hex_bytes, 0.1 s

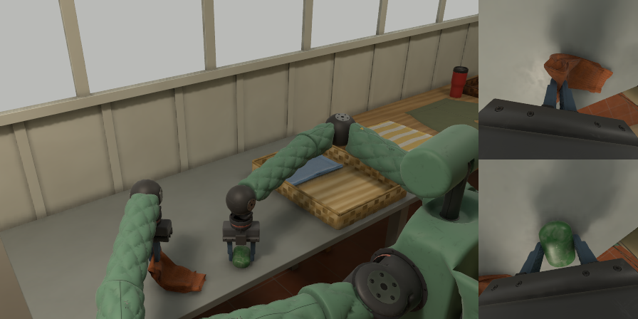R -9 916 1126, 0 100 0, 100 0 -3, 56. L -260 845 1043, 0 100 0, 99 0 -15, 7. Base. Camera 932, -1 46 89, 100 2 0

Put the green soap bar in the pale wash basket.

7FE7FB7FE7F77FF800982800800800800800800F2D800800800
